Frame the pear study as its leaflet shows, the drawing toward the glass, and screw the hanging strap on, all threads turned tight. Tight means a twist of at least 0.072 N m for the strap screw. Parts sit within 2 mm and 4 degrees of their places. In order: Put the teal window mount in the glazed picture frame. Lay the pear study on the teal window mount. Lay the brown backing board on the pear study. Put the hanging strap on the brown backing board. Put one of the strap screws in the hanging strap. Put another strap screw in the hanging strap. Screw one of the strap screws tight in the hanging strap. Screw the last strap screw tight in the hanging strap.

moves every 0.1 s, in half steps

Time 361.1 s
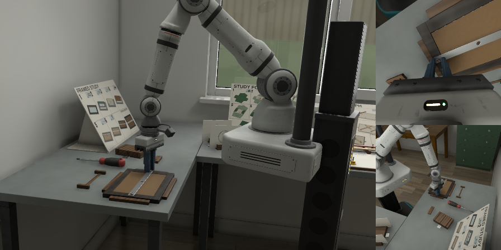C513 R470611537500600500461500408015e503465540

R502502499499386498500
R502502499499392498500
R503502501499430498500
R504502500500472500500
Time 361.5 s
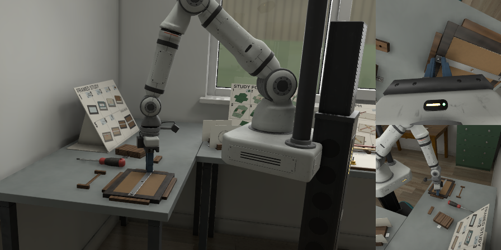C513 R470611537500600500529500404015e503465540

hold
R502502499500500500485
hold
hold
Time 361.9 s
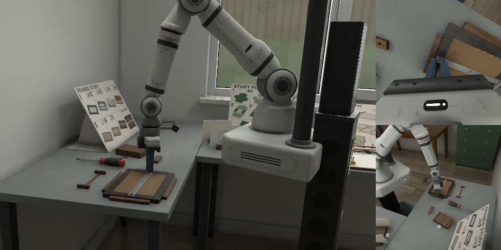C513 R471611537499600500531500405009e503465540

hold
R500502500500508500500
R501502502502546499500
R501502502502588499500
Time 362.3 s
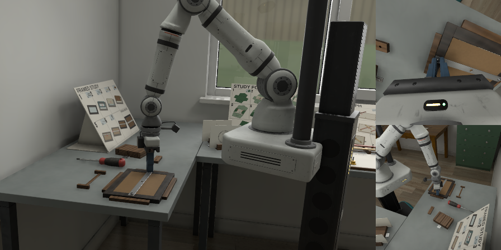C513 R471611537500600500519500402008e503465540

R500502500500610500500
R498502501500614500500
R498502501500614500500
R500502500502608499500
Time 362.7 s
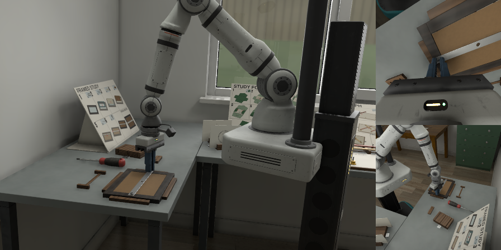C513 R471611537500600500444500417008e503465540

R499502498500570500500
R497502499500528500500
hold
hold
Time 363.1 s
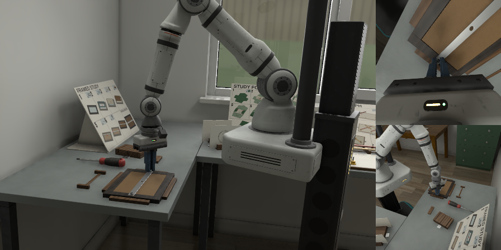C513 R471611537501600500421500438008e503465540

R500500500500500500500
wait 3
R500500500500500500510
R500500500500500500507
hold
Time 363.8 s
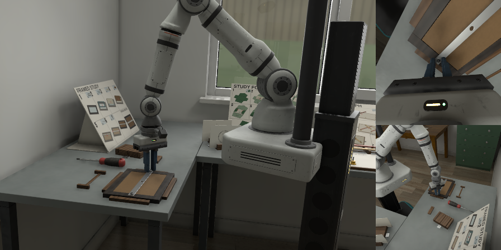C513 R471611537501600500421501438018e503465540

hold
R500500500500498500500
R500496500500484500500
R497490499501466502500
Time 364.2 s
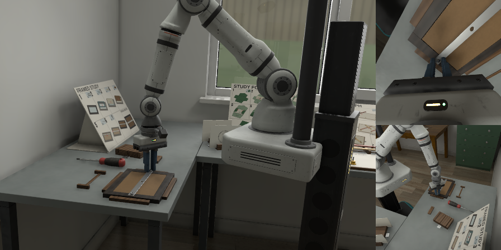C513 R471611537501600500424501435015e503465540

R496486498498444501500
R494484494498428501500
R487488489500420500500
R483494482500416500500
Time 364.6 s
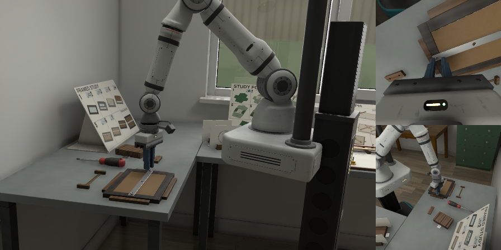C513 R469608536500600500462500407015e504463539

R479500480500414500500
R480500482500414500500
R480500482500416500500
R481500479500416500500
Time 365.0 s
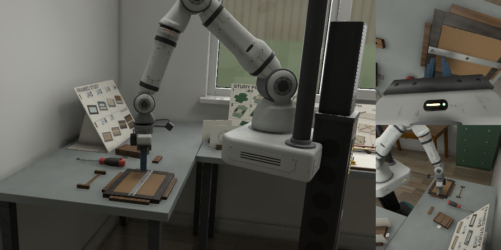C513 R465608532500600500523500403015e504464537

R479500480498416501500
R480500482497416499500
R481498483500420500500
R483500482500426500500
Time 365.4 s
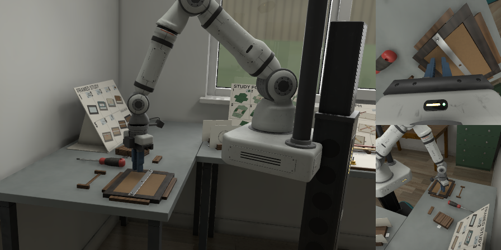C513 R461608528500600500574500433015e502466535

R487498487500442500500
R490500492500460500500
R495500496500478500500
hold
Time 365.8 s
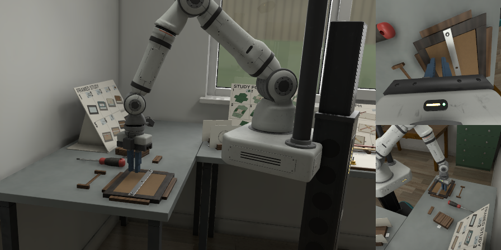C513 R459608526500600500591500458015e502467533

hold
hold
hold
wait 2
R500478500498500501511
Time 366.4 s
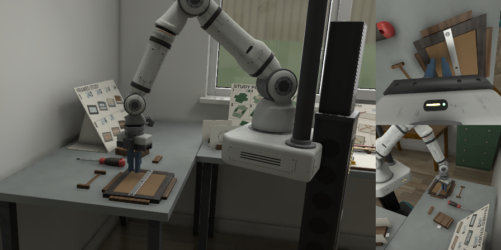C513 R459607526500600500591500460015e502467533

R500456500498500501531
R500436500
R500430500502500499540
R500418500502500499540
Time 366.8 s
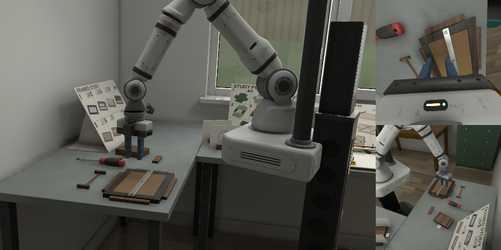C513 R459594526500600500591500460038e509459535

R500410500500500500540
R502412499500500500540
R500422500500500500540
R499440498499500498540
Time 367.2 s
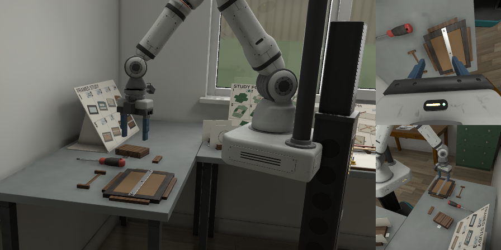C513 R459576526499600500591501459074e520450537

R500458500499500498540
R500478500
hold
hold
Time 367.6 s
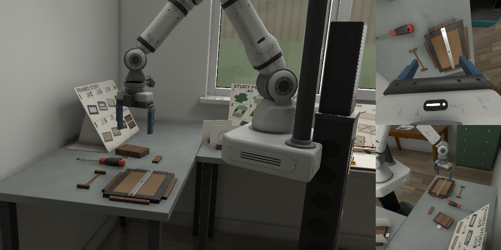C513 R459572526500600500591500459105e523447538

hold
hold
hold
hold
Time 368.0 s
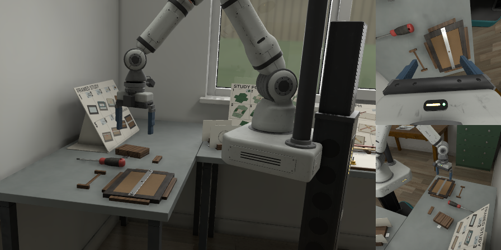C513 R459572526500600500591500459109e523447538

hold
hold
hold
hold
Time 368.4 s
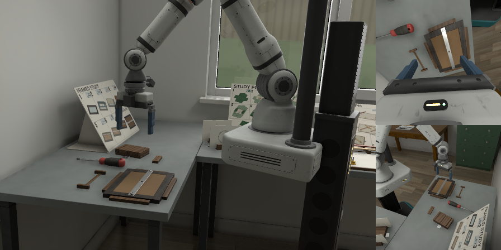C513 R459572526500600500591500459109e523447538

done
